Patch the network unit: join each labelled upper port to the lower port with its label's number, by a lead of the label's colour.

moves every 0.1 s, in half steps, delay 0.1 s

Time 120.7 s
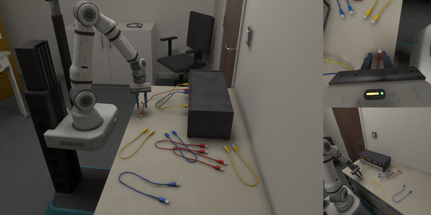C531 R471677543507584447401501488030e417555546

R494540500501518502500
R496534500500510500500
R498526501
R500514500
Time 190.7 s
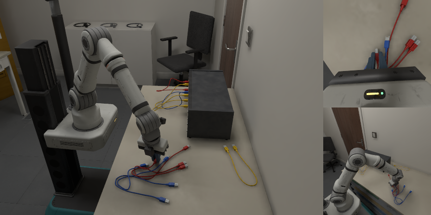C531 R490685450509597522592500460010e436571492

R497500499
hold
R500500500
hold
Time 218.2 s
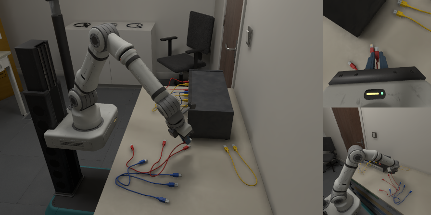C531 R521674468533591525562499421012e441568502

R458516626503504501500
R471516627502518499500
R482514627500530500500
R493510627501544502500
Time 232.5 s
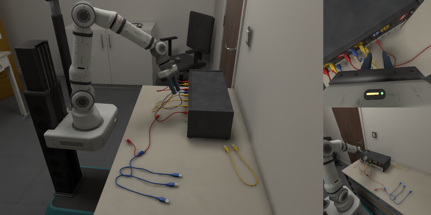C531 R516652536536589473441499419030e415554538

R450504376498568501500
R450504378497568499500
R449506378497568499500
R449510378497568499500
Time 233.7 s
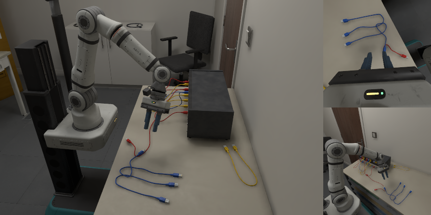C531 R483657462474587458415500552030e426557523

R483524459498526501500
R492516482498512501500
hold
hold
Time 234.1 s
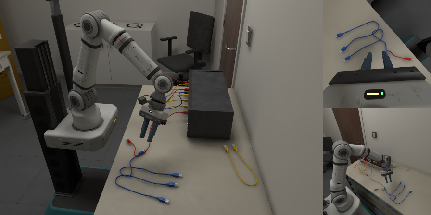C531 R480661455467586462425500566030e431560516

hold
hold
R494504507497502503494
R487512514494502507500
R476536525489504511500
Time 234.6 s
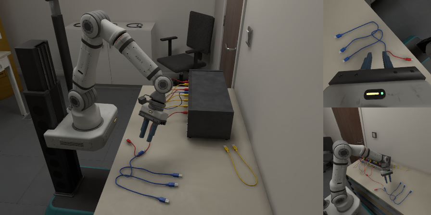C531 R479662456465585461425500566030e432560516

R468558533486506513500
R471560530488506512500
R480548519491504508500
R491526508
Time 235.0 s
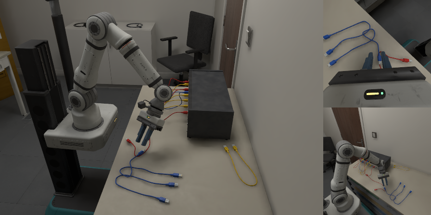C531 R473673461457578455428500569024e437562517

hold
hold
hold
R500500500
hold
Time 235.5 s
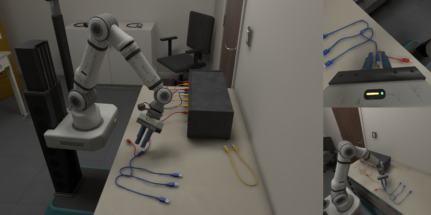C531 R473675462456577454428500569024e439563516

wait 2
R503512501492498492500
R503526503487498484500
R502534504487498486500
R501536502492498491500
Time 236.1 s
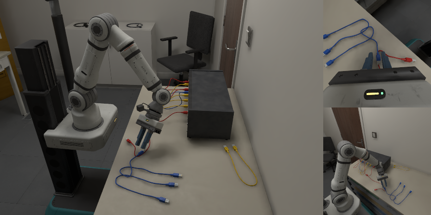C531 R473678462461577450427508568024e439563517

R500532500496498495500
R500524500
R500512500
R500504500
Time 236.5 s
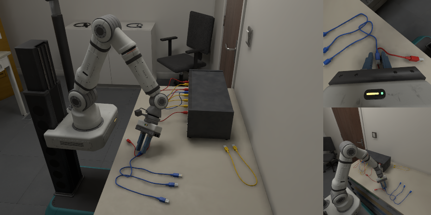C531 R473684463465577446427513567024e442565516

hold
R500500500500500500476
hold
hold
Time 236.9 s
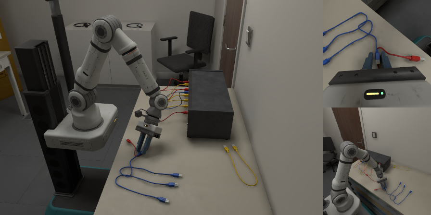C531 R473685463465577446427513567024e443565516

hold
hold
hold
hold
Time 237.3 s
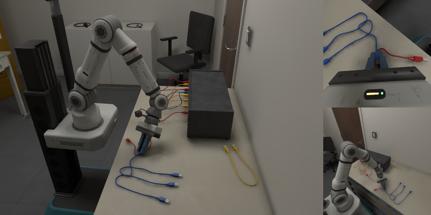C531 R473685463465577446427513567012e443565516

hold
R500470500
R501436497503500497500
R501406493509500492500
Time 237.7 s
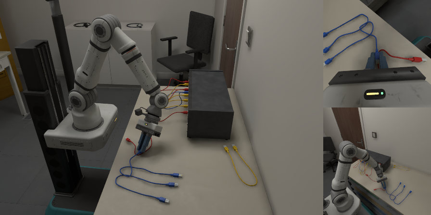C531 R473681463465577447427513567012e441564517

R505390485521498487500
R506382478532498482500
R508382473540498477500
R512382471544498471500
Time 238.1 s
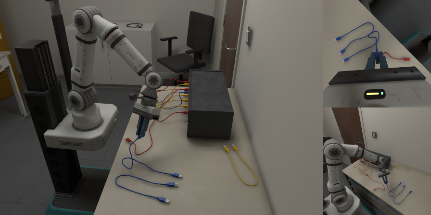C531 R474657459475589461428510569012e423557521

R516380471545498468500
R518378475545500468500
R519378479543502469500
R521378483541502468500
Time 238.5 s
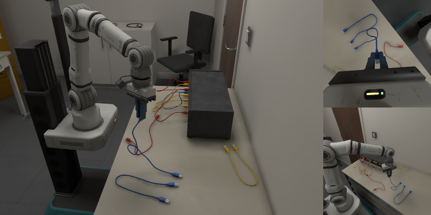C531 R477631453497600493430503571012e413555521

R521374489540504466500
R524372494538506467500
R527372502534506468500
R533374512532504467500
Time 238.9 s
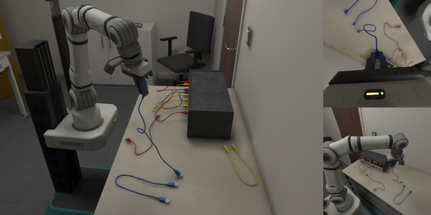C531 R482604451522595520432501574012e413556515

R537374526531502470500
R543382545528498473500
R551398563523494477500
R554422588519488483500
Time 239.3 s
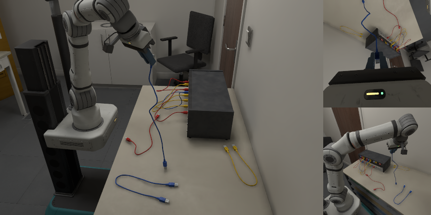C531 R490578458542583538433501574012e415557510

R556446602515482489500
R551470605510478493500
R542488595505478496500
R533500579504482498500
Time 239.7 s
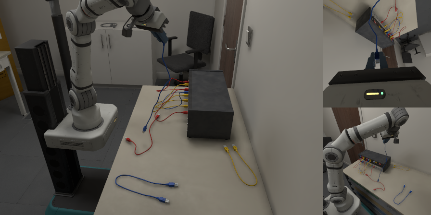C531 R501567479542576550423500564012e418557513

R527504564502484499500
R521506550502488499500
R516504537500490500500
R507502521
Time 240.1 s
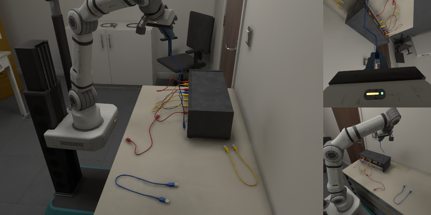C531 R506568492537575555417500555012e419556516

hold
hold
hold
hold
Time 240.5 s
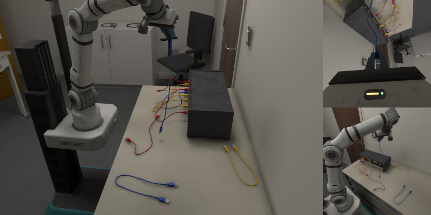C531 R507568493536575555416500554012e419556517

hold
hold
hold
hold
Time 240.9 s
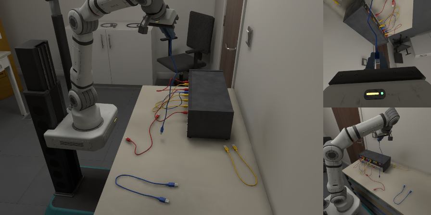C531 R507568493536575555416500554012e419556517

hold
hold
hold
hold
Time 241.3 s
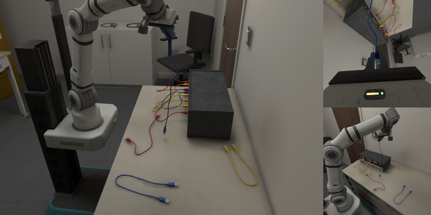C531 R507568493536575555416500554012e419556517

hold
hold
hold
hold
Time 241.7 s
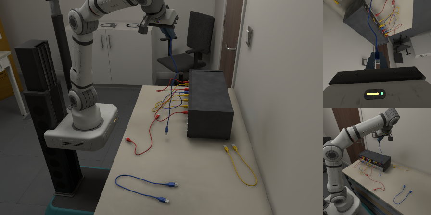C531 R507568493536575555416500554012e419556517

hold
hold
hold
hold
